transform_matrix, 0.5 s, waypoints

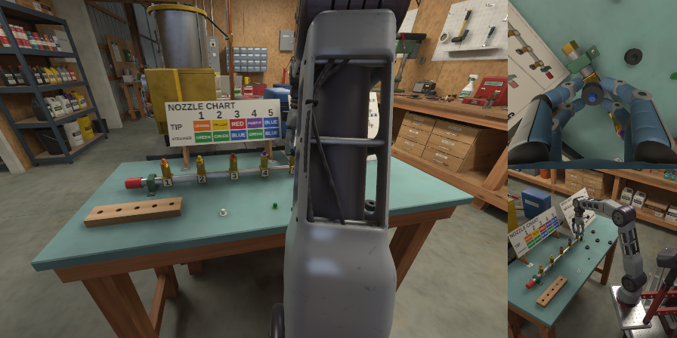R 653 -453 100, 0 1 -100, -38 93 0, 24, tips 18 -20 147, 18 20 147, -18 20 147, -18 -20 147. Base. Head -47 27. Camera 312 123 366, 61 -65 -46, -73 -68 0
matrix: -0.926 -0.378 0.002 0.653 -0.378 0.926 0.005 -0.453 -0.004 0.004 -1.000 0.100; gripper: 0.024; thumb: 0.018 -0.020 0.147; index: 0.018 0.020 0.147; middle: -0.018 0.020 0.147; ring: -0.018 -0.020 0.147
base: 0.000 0.000 0.000
head: -0.818 0.480

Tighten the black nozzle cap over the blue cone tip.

matrix: -0.964 -0.267 0.003 0.654 -0.267 0.964 0.005 -0.454 -0.004 0.004 -1.000 0.100; gripper: 0.000; thumb: 0.018 -0.007 0.144; index: 0.018 0.004 0.142; middle: -0.018 0.003 0.142; ring: -0.018 -0.003 0.142
head: -0.814 0.481
